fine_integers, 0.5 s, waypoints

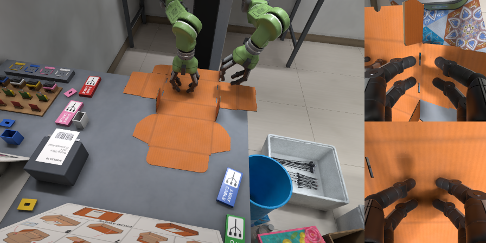R 523 -29 18, 0 0 -100, 0 100 0, 29, tips 18 -21 147, 18 23 147, -18 19 146, -18 -20 147. L 483 143 63, -6 -35 -94, -2 94 -35, 27, tips 18 21 147, 18 -22 146, -18 -22 147, -18 20 147. Base. Camera 1183 46 634, -61 -7 -79, -16 99 3
52320,-2949,1792,-43,31387,70,2850,1840,-2123,14699,1842,2327,14687,-1842,1871,14601,-1842,-2018,14668,48264,14268,6318,185,-30290,5417,2667,1832,2109,14671,1842,-2157,14639,-1842,-2191,14678,-1842,2003,14668,0,0,0

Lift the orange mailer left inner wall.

52021,-3174,573,-32,31413,17,1339,1840,-2040,14706,1842,1644,14689,-1842,1926,14598,-1842,-2087,14755,45254,24365,4571,314,-30035,6046,2183,1832,1887,14664,1842,-1888,14626,-1842,-1896,14666,-1842,1897,14705,-5,9,2
